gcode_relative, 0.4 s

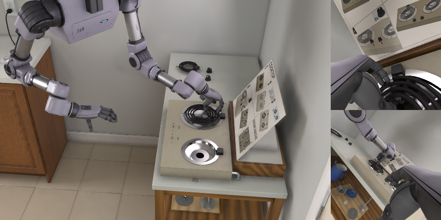R 246 -122 162, 26 33 -90, 42 81 42, 96, tips 15 -12 123, 26 105 124, 5 106 125, -16 106 122, -40 102 103. L 464 380 76, 0 0 -100, -44 -90 0, 44, tips 12 -13 124, 23 -70 125, 5 -73 124, -12 -43 56, -28 -40 51. Base. Camera 1333 -837 1219, -56 56 -61, 71 71 1

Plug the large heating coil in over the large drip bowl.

T2 G91 G1 X-4.3 Y-2.8 Z-1.5 A0.0 B0.0 C0.0 S28.4
T2 M100 (thumb) -2.3 -0.1 -0.2
T2 M100 (index) 0.5 0.0 -0.7
T2 M100 (middle) 0.0 1.1 -1.6
